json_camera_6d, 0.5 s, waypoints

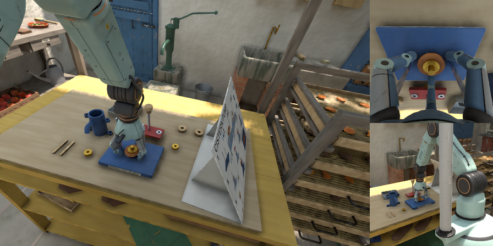R -191 99 630, -12 77 63, -74 -49 47, 68, tips 0 -42 146, 36 21 146, -36 21 146. Base. Camera 547, 11 -77 -63
{"arm": {"position": [-0.191, 0.099, 0.630], "rotation": [-0.666, 0.409, -0.623, -0.736, -0.491, 0.465], "gripper": 0.068, "thumb": [0.000, -0.042, 0.146], "index": [0.036, 0.021, 0.146], "middle": [-0.036, 0.021, 0.146]}, "base": [0.000, 0.000, 0.000]}

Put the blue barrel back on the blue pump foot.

{"arm": {"position": [-0.187, 0.069, 0.606], "rotation": [-0.667, 0.409, -0.624, -0.736, -0.491, 0.465], "gripper": 0.069, "thumb": [0.000, -0.043, 0.146], "index": [0.038, 0.022, 0.146], "middle": [-0.037, 0.021, 0.146]}, "base": [0.000, 0.000, 0.000]}
